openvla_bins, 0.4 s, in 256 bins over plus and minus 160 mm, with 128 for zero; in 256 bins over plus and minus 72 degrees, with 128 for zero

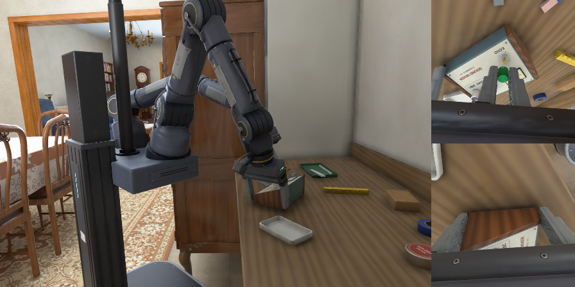R 144 154 783, 21 90 38, -78 -8 62, 94. L 182 74 888, 36 89 -27, 93 -31 21, 14. Camera 324, -4 -98 -18

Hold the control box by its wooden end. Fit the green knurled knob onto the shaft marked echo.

128 128 128 128 128 128 185 129 132 128 128 128 128 1
